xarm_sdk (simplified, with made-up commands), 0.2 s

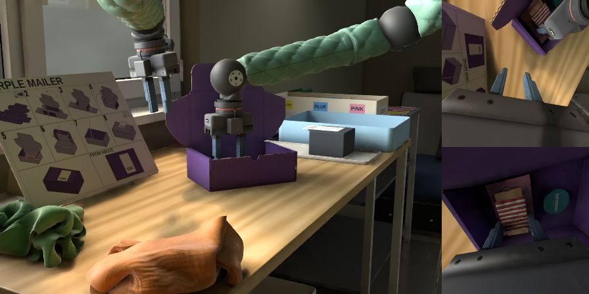R 623 352 51, 0 0 -100, -10 -99 0, 50. L 644 522 196, -1 -15 -99, -91 -40 7, 34. Base. Camera -462 1002 338, 85 -49 -19, -50 -87 0
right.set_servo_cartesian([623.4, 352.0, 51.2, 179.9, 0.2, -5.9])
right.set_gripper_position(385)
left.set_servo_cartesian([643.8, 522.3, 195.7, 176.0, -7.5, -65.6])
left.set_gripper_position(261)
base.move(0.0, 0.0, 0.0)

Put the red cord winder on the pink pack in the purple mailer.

right.set_servo_cartesian([622.5, 351.9, 33.3, 179.9, -0.1, -5.9])
right.set_gripper_position(315)
left.set_servo_cartesian([643.8, 522.1, 195.9, 176.0, -7.5, -65.6])
